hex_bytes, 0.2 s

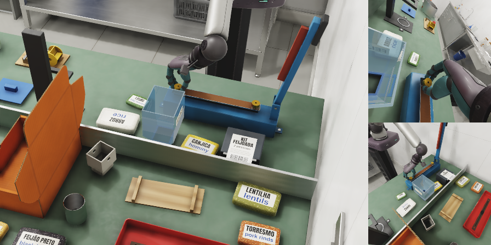R 21 1131 1291, -1 100 1, -78 -2 63, 19, tips 17 28 124, 24 62 126, 6 62 125, -10 42 56, -22 42 51. Base. Camera 2055, 3 71 70, 100 -4 0

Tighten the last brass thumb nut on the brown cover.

8008008007FD8007F1F5F7EC79B81E80582D81180483181780380C801800800800800800800
